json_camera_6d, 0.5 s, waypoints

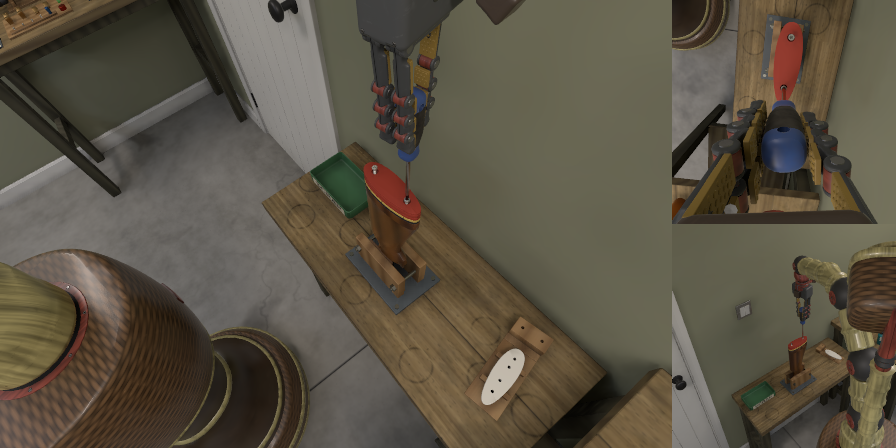R 85 -119 425, 14 50 86, 68 -68 28, 30. Base. Camera 813, -13 -50 -86
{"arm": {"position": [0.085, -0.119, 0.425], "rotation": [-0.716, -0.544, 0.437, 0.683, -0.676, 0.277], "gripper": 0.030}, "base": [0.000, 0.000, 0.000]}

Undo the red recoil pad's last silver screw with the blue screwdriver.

{"arm": {"position": [0.085, -0.119, 0.423], "rotation": [-0.988, 0.131, 0.083, -0.071, -0.858, 0.509], "gripper": 0.000}, "base": [0.000, 0.000, 0.000]}
